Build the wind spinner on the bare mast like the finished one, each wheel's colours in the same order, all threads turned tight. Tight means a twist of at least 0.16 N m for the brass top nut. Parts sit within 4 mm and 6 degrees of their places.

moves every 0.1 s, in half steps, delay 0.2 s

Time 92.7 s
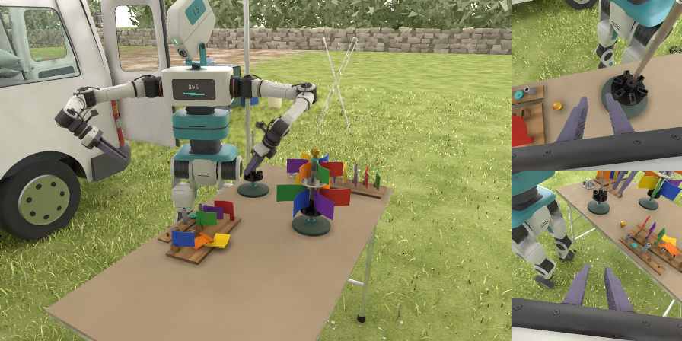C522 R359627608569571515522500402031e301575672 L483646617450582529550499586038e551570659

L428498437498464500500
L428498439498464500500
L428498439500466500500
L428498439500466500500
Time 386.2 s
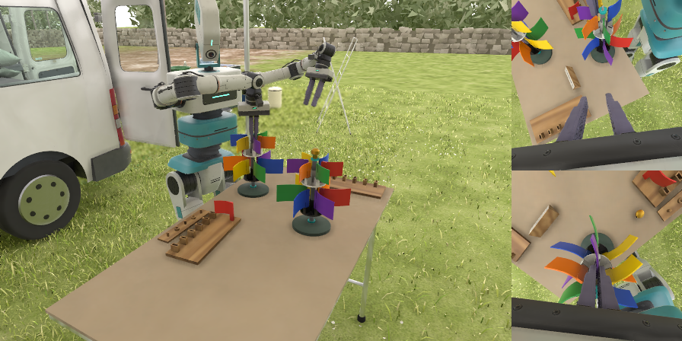C522 R493617635499599513401500488005e434548581 L560588685468591472433500574038e550558765

hold
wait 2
R500474498
R499448488500498500500
R489446463500488500500
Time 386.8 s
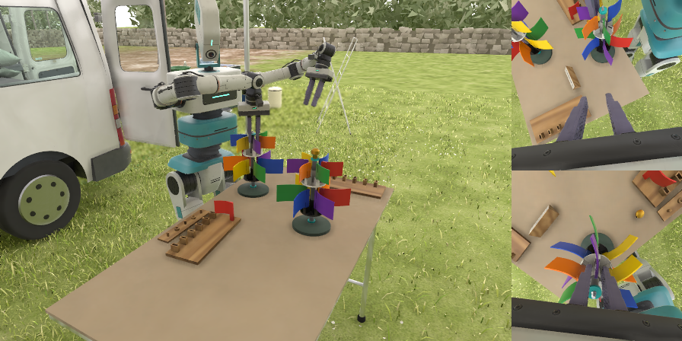C522 R493616635499599513401500488020e434547581 L560588685468591472433500574038e550558765

R480462435500478502500
R472494418500470502500
R468526412500464502500
R466544410500462500500
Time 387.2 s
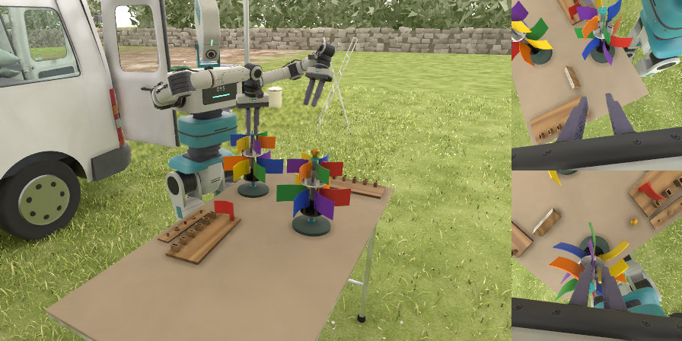C522 R490606625497599513403500476020e426547577 L560588685468591472433500574038e550558765

R468552412500464500500
R466558412500464502500
R468560414500464502500
R468560416498464500500
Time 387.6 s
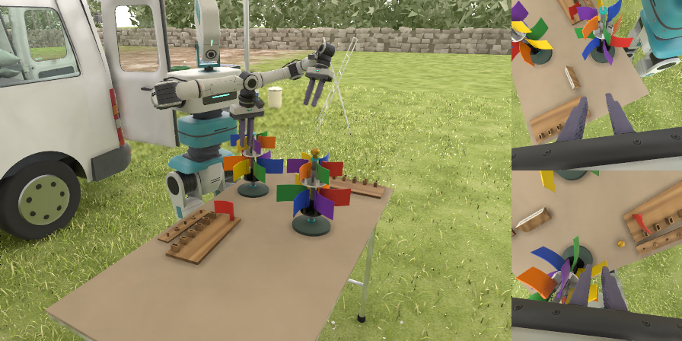C522 R482616605493599512413500450020e415556571 L560588685468591472433500574038e550558765

R468562416498464500500
R470566418500464500500
R471570422500466500500e472526494
R473574428500470500500e478526496
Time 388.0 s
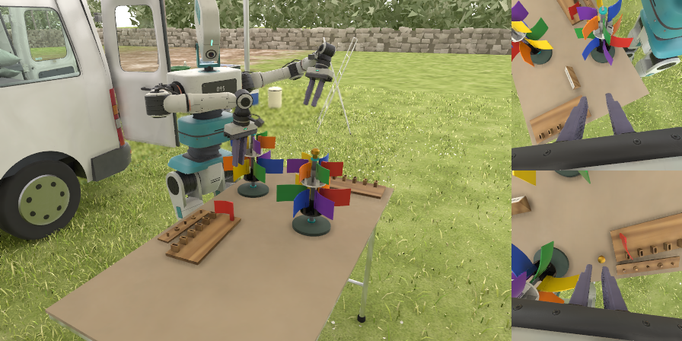C522 R475630586489599510430500428020e407564568 L560588685468591472433500574038e550558765

R476574436498474500500e486528497
R483568457498482500500e494524498
R493556478500490500500
R499530492
